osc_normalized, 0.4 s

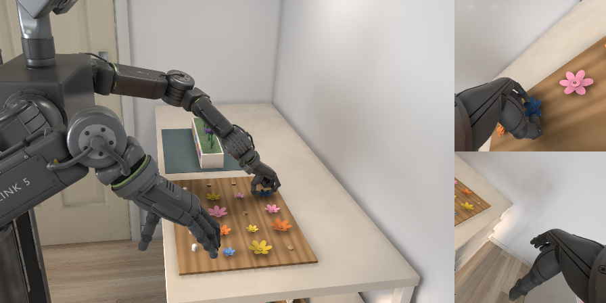R 360 -441 286, 0 0 -100, 100 0 0, 81, tips 13 -10 103, 18 89 104, 3 90 105, -11 90 102, -24 88 86. L 608 143 14, 0 0 -100, -97 -25 0, 16, tips 14 -19 91, 15 -58 92, 5 -37 59, -8 -34 53, -17 -33 48. Base. Camera 376 -924 661, 9 90 -42, 100 -8 4

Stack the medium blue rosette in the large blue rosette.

[0.000, 0.000, 0.000, 0.000, 0.000, 0.000, -1.00, 0.000, 0.000, 0.000, 0.000, 0.000, 0.000, 0.000, 0.000, 0.000, 0.000, 0.000, 0.000, 0.000, 0.000, 0.000, -0.041, 0.100, 0.187, 0.000, 0.000, 0.000, 0.97, 0.000, 0.000, 0.000, 0.000, 0.000, 0.000, 0.000, 0.000, -0.007, 0.000, 0.000, -0.007, -0.003, 0.000, -0.009, 0.000, 0.000, 0.000]
